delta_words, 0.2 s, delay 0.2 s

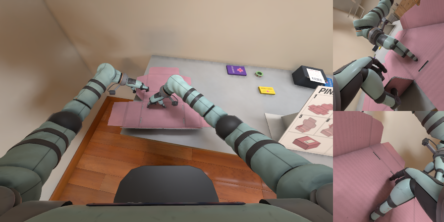R -59 571 380, -2 100 1, -100 -2 0, 60, tips 13 -11 103, 13 87 104, 5 37 63. L -137 532 453, 26 96 13, -96 26 5, 29, tips 13 -11 91, 13 -68 91, 5 -37 62. Base. Head 0 52. Camera 582, 0 85 52, 100 0 0

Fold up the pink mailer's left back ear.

R right 2 down 10 near 1 tipaway 0 close 15t503515504i501486503m500500500 L right 68 down 16 tipnear 6 close 1t500499500i500500500m500500500 B500500500
